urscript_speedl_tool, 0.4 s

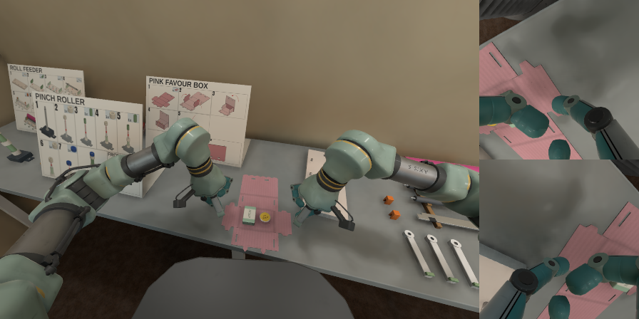R 169 468 283, -21 98 3, -97 -21 14, 8, tips 0 3 146, 14 8 111, -14 8 110. L -62 469 316, 20 98 -3, -97 21 14, 9, tips 0 0 147, 16 -10 108, -17 -9 109. Base. Head 3 42. Camera 514, 0 67 74, 100 0 0

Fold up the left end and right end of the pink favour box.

speedl(in_tool([0.005, 0.001, 0.021, 0.00, 0.00, 0.00]), a=5) # right
rq_move(237) # right
set_thumb([0.000, -0.007, 0.003]) # right
set_index([0.002, 0.001, -0.006]) # right
set_middle([-0.001, 0.001, -0.003]) # right
speedl(in_tool([0.005, 0.004, 0.020, 0.00, 0.00, 0.00]), a=5) # left
rq_move(238) # left
set_thumb([0.000, 0.000, 0.000]) # left
set_index([0.000, 0.000, 0.000]) # left
set_middle([0.000, 0.000, 0.000]) # left
set_base([0.000, 0.000, 0.000])
set_head([0.00, 0.00])
